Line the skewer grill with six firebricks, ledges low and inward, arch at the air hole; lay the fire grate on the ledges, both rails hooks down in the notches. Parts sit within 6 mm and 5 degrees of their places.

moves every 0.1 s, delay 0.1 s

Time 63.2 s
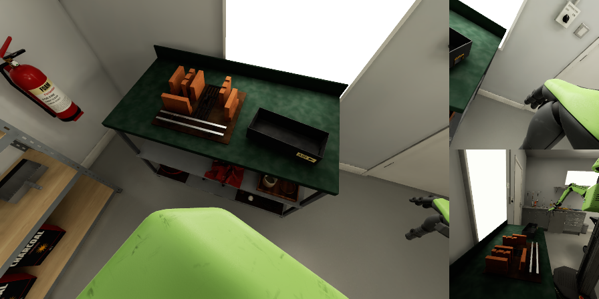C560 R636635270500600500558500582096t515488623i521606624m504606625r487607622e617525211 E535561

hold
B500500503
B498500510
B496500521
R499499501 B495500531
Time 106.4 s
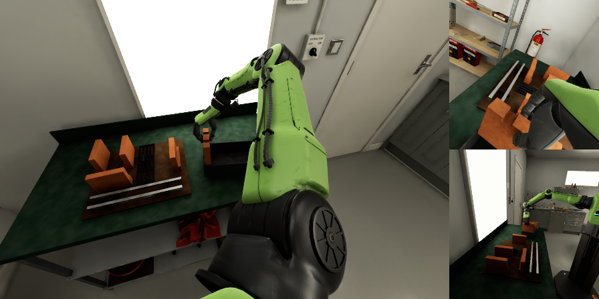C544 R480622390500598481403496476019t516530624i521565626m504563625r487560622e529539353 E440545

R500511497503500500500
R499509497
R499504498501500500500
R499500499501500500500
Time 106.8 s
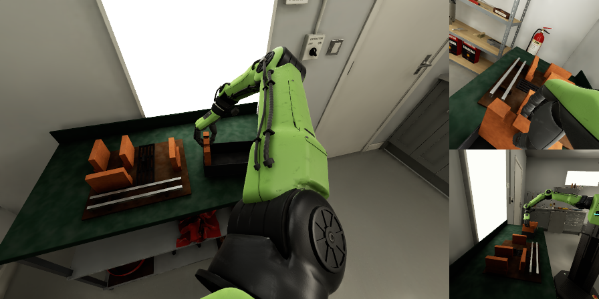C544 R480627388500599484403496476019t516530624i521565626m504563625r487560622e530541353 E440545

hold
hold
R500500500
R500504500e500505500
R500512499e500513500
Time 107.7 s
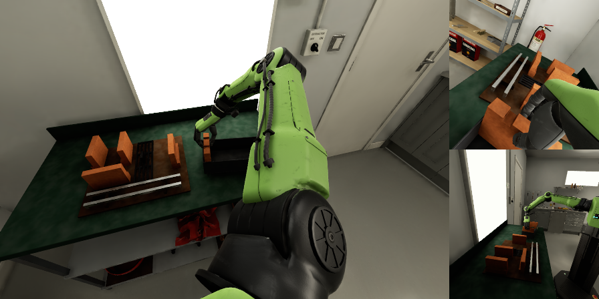C544 R480628388500599485403496476019t516530624i521565626m504563625r487560622e530541353 E440545

hold
hold
hold
hold
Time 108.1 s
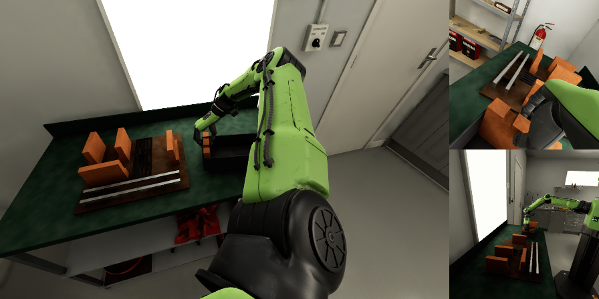C544 R479627389500599485403496476019t516530624i521565626m504563625r487560622e530541353 E440545

hold
R498500499
R497500497
R497500498501500501500
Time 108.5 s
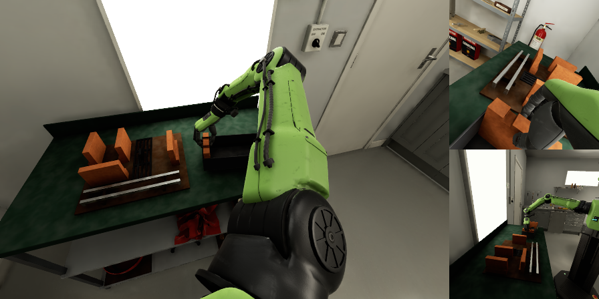C544 R479628388500599485403496476019t516530624i521565626m504563625r487560622e530541353 E440545

hold
hold
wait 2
R500500499t501515495i500493498m500496498r500497499
Rt499500500i500499500m500499500r500499500
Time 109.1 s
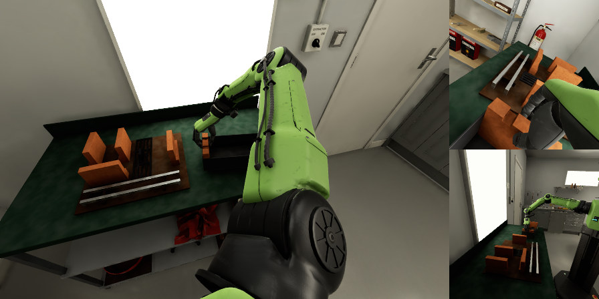C544 R478628388499599486403496476019t516530624i521565626m504563625r487560622e531541353 E440545

Rt500499500i500501500m500501500r500502500
Rt500498500i500503500m500503500r500503500
Rt500497500i500504500m500504500r500504500
Rt500493500i500508500m500508500r500510500
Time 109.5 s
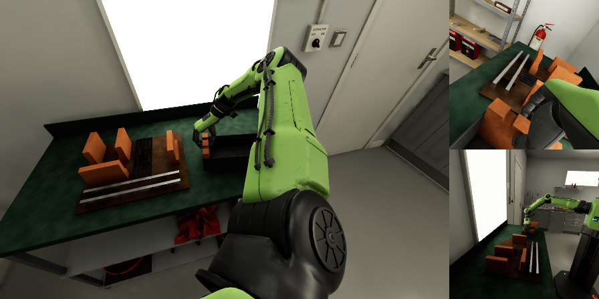C544 R478628388499599486403496476025t516527624i521567626m504565626r487563622e531541353 E440545

Rt499493500i500507499m500508500r500510500
Rt499496500i500504499
hold
Ri500499500
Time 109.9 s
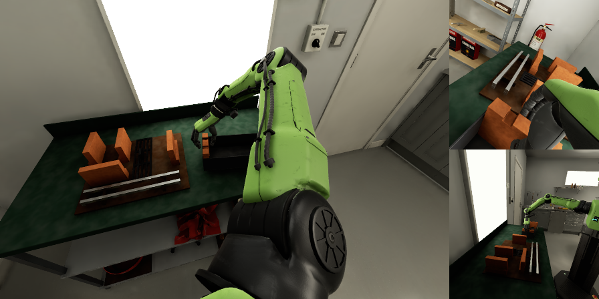C544 R478628388499599486403496476039t515520624i521574625m504574626r487573622e531541353 E440545

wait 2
R500497500
R500491500e499491500
R499482500e499482500
R500477499e499478500
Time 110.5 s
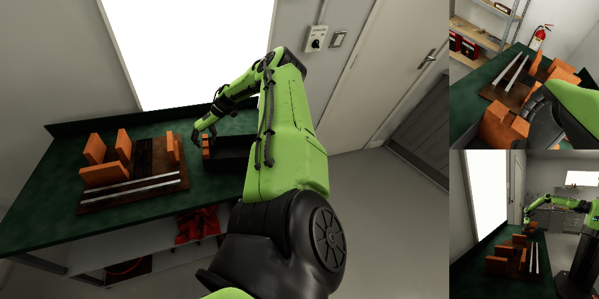C544 R478628388499599486403496476038t515520624i521573625m504574626r487573622e531542352 E440545

R500476498e500478500
R500479499e500478500
R500486500e500484500
hold
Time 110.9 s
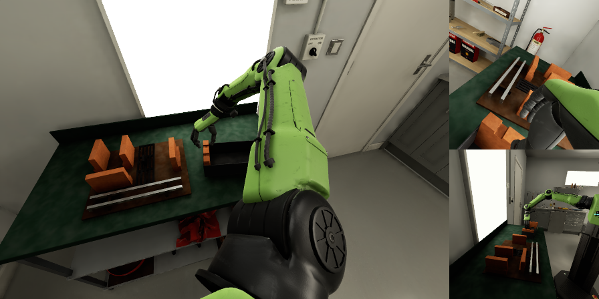C544 R478628388499599486403496476038t515520624i521573625m504574626r487573622e530541353 E440545

hold
R500500500
B506500507
B520500521
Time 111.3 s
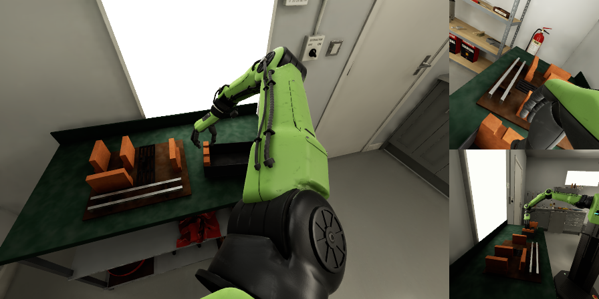C544 R478628388499599486403496476038t515520624i521573625m504574626r487573622e531541353 E440545

R497500500 B535501538
B545502549
B546502551
R497500499 B539502542
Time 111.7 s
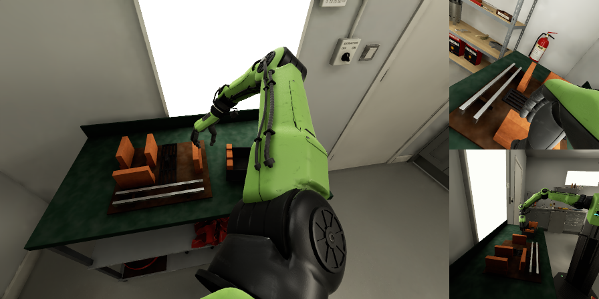C544 R478628388499599486403496476038t515520624i521573625m504574626r487573622e536541350 E440545

B524501526
hold
R507497498
hold
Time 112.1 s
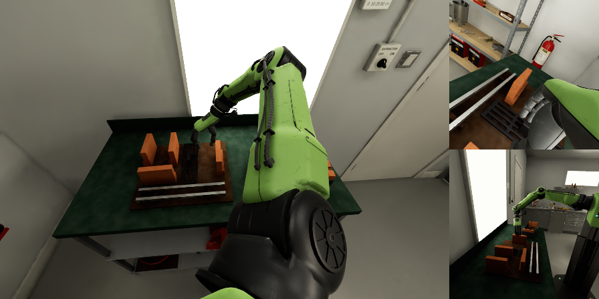C544 R478628388500599486403496476038t515520624i521573625m504574626r487574622e531540353 E440545

hold
R497501501
hold
hold
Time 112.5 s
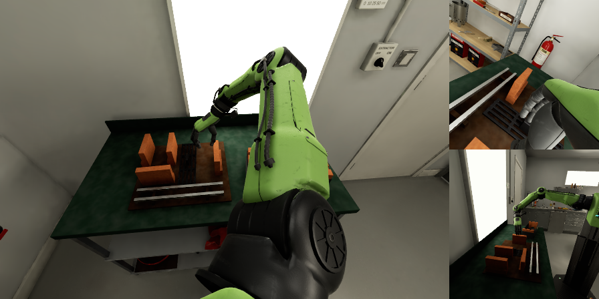C544 R479628388499599486403496476038t515520624i521573625m504574626r487574622e531541352 E440545

hold
hold
hold
R511499505497503498500
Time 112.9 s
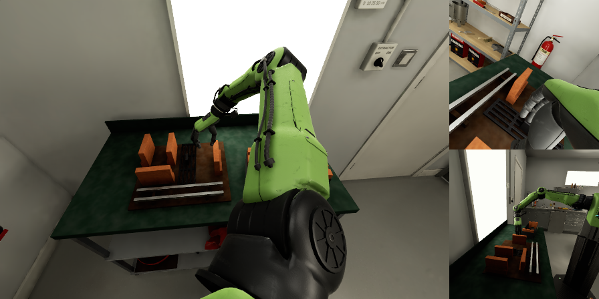C544 R478628388499599486403496476038t515520624i521573625m504574626r487574622e530541353 E440545

R523497509494505496500
R526496510493505496500
R522495508494505496500
R512497504
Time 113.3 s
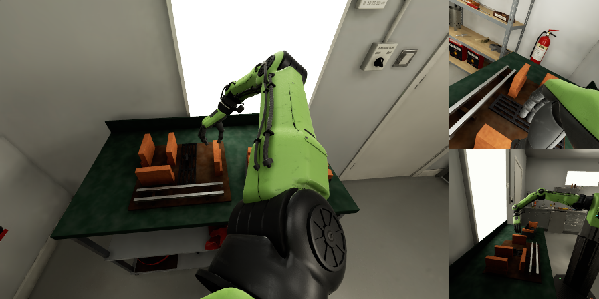C544 R486627391502598479402498482038t515520624i521573625m504574626r487574622e531543353 E440545

R503499501
hold
hold
R500502500
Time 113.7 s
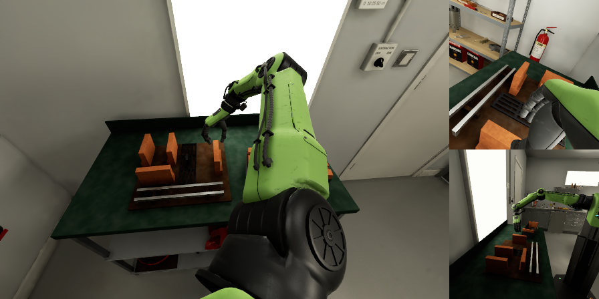C544 R489626392504597476401500484038t515520624i521573625m504574626r487574622e532543353 E440545

R500508500e500509500
R500517500e500517500
R499523500e500522500
R499526501e500523500
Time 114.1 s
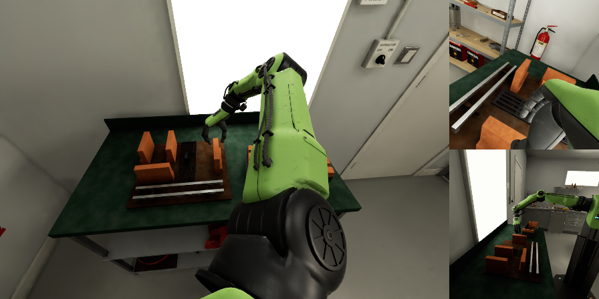C544 R490626392504597476401500484038t515520624i521573625m504574626r487574622e532542353 E440545

R500526501e500523500
R500522500e500522500
R499515500e499520500
R499506501
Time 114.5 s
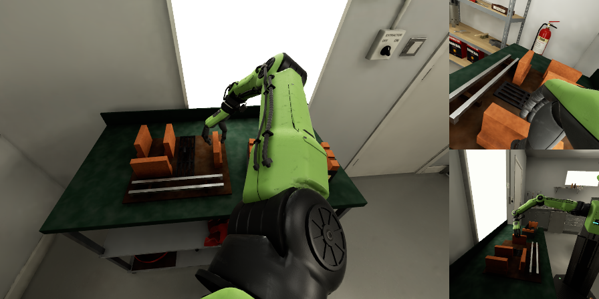C544 R490627392504597476401500484038t515520624i521573625m504574626r487574622e532542353 E440545

hold
hold
hold
hold
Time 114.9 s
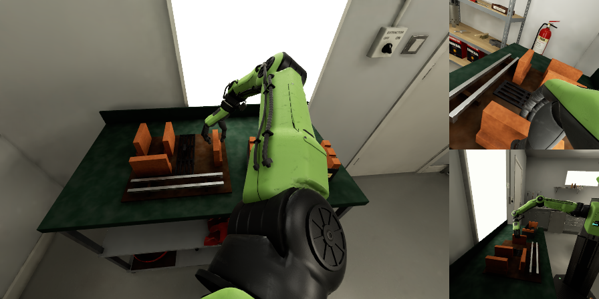C544 R489626392504597476401500484038t515520624i521573625m504574626r487574622e532543353 E440545

Rt500504500i500496500m500495500r500495500
Rt500505500i500495500r500494500
R500500499t500505500i500495500m500494500r500494500
Rt500504500i500495500m500494500r500494500
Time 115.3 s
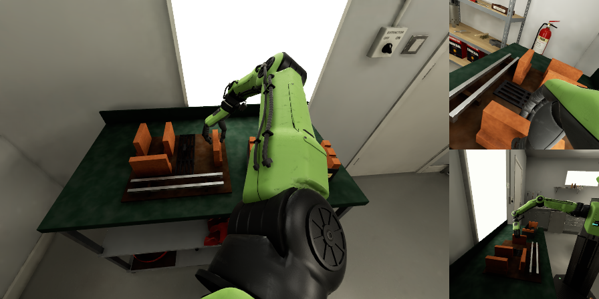C544 R489626392504597476401500484030t515524624i521569625m504569626r487569622e532543353 E440545

Rt500504500i500495500m500494500r500494500
Rt500504500i500495500m500494500r500494500
Rt500505500i501500500m500497500r500494500
Rt500507499i500496499m500498499r500496499
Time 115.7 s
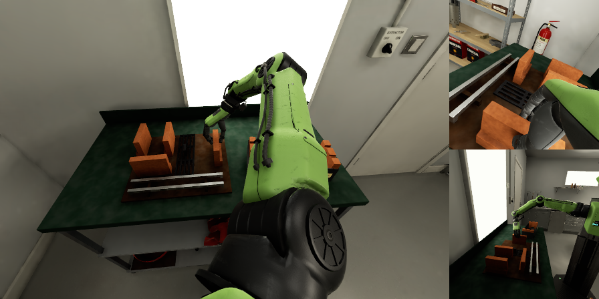C544 R489626392504597476401500484022t515527625i521565626m504564626r487562622e532543353 E440545

Rt501519494i500490497m500495497r501496499
Rt502529489i499483494m500492496r501495498
Rt503530487i499482493m500491496r501494498
Rt502531487i499481493m501490496
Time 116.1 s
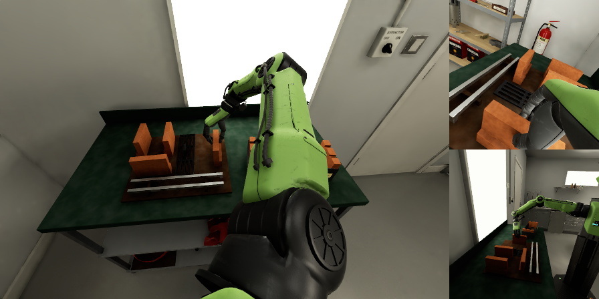C544 R489626392504597476401500484019t516529624i521564625m504563625r487561622e532543353 E440545

hold
hold
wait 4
Rt503530488i500487496
Rt502530488
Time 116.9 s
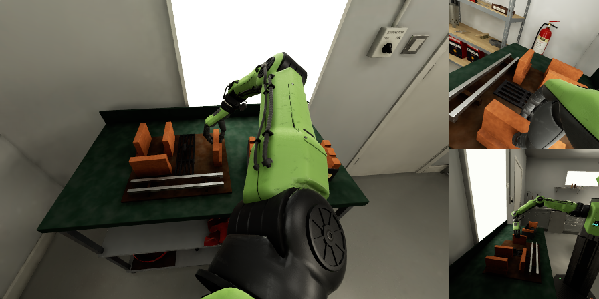C544 R489626392504597476401500484019t517529624i520564625m504562625r488560622e532543353 E440545

Rt501530488
Rt500530488i500486496
Rt499530488
Rt498530487i500488496
hold
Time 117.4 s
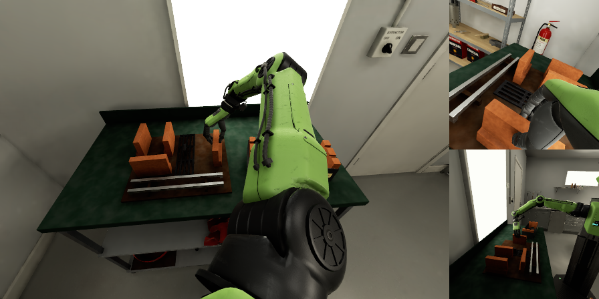C544 R489626392504597476401500484019t517530624i521565626m504562625r488560622e532543353 E440545

hold
hold
R500498500
R500493500e500494500
R500485500e500486500
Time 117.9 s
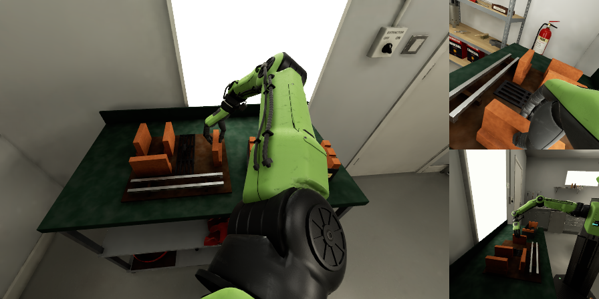C544 R489626392504597476401500484019t517530624i521565625m504563625r487560622e532543353 E440545

R500478499e500480500
R500472498e499477500
R500470499e499476500
R499472499e499477500
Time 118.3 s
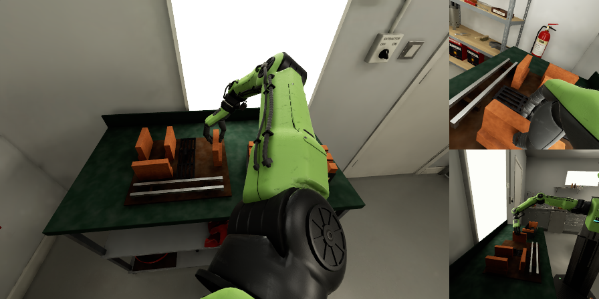C544 R489625392504597476401500484019t516530624i521565625m504563625r487560622e532543353 E440545

R500475499e499478500
R500475499e500478500
R500476499e500478500
R500477498e500478500
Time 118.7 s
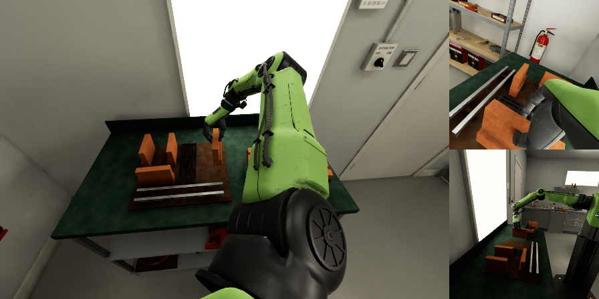C544 R489624392503597475401499484019t516530624i521565625m504563625r487560622e531543353 E440545

R500476498e500478500
R501476499e500478500
R501479499e500479500
R500486498e501483500
